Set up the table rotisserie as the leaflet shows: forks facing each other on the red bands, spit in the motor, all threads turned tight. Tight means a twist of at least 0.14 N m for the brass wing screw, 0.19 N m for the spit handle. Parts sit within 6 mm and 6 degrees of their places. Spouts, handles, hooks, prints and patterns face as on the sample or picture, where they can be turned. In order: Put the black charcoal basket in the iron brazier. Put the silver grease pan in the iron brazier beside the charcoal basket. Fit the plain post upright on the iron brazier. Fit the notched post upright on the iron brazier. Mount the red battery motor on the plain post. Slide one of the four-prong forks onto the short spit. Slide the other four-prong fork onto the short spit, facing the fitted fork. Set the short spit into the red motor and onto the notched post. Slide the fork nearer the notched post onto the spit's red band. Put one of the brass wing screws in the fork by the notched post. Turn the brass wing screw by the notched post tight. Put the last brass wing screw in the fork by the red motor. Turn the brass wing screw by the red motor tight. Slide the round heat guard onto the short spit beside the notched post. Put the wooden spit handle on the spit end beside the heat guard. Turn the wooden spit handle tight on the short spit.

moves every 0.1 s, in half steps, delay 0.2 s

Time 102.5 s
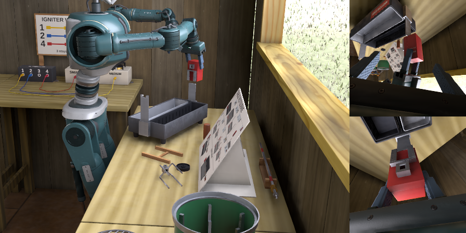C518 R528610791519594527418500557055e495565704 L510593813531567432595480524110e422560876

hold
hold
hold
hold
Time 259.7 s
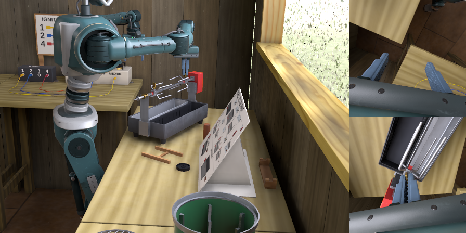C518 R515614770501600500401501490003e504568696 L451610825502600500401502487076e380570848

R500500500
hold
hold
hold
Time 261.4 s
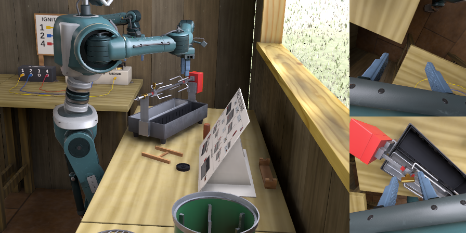C518 R515614770501600500541499409040e504567696 L451610825502600500401502487076e380570848

R500500500500386500500
R500500500500386500500
R500500500500386500500
R500500500500384500500
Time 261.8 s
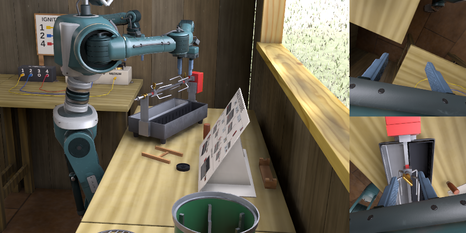C518 R515614770501600500595499469040e504567696 L451610825502600500401502487076e380570848

R500500500500384500500
R500500500500384500500
R500500500500386500500
R500500500500386500500
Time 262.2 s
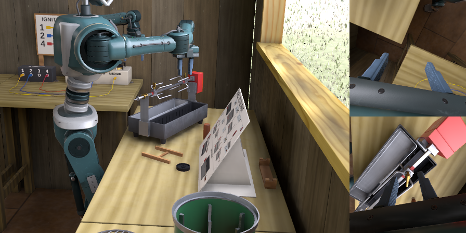C518 R515614770501600500591499541040e504567696 L451610825502600500401502487076e380570848

R500500500500386500500
R500500500500384500500
R500500500500384500500
R500500500500386500500
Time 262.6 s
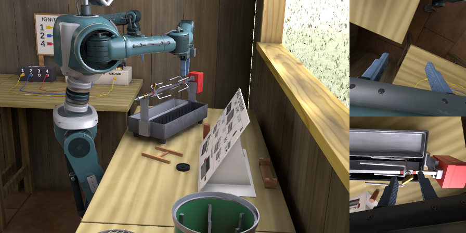C518 R515614770501600500520500598040e504567696 L451610825502600500401502487076e380570848

R500500500500386500500
R500500500500386500500
R500500500500384500500
R500500500500392500500
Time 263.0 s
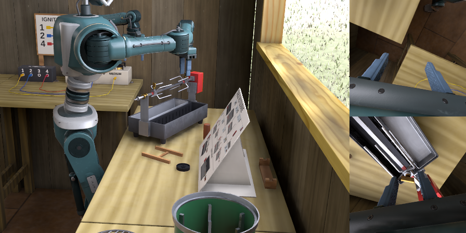C518 R515614770501600500441501581040e504567696 L451610825502600500401502487076e380570848

R500500500500432500500
R500500500500474500500
hold
hold
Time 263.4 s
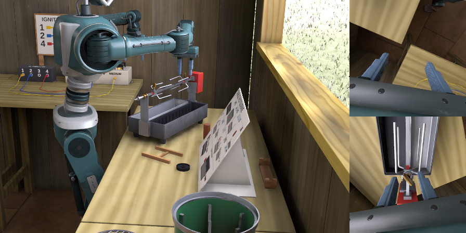C518 R515614770501600500406501533040e504567696 L451610825502600500401502487076e380570848

R500500500500502500460
hold
R500500500500500500500
hold
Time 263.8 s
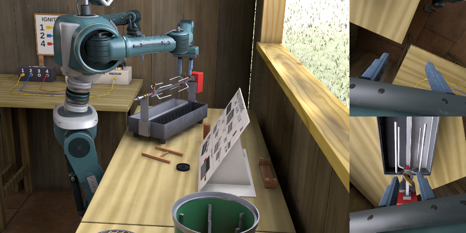C518 R515614770501600500405501531032e504567696 L451610825502600500401502487076e380570848

hold
hold
hold
hold
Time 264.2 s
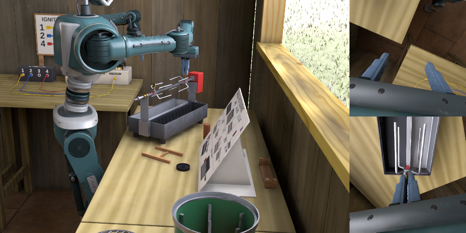C518 R515614770501600500405501531004e504566696 L451610825502600500401502487076e380570848

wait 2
R500500500500546500500
R500500500500590500500
R500500500500610500500
R500500500500612500500
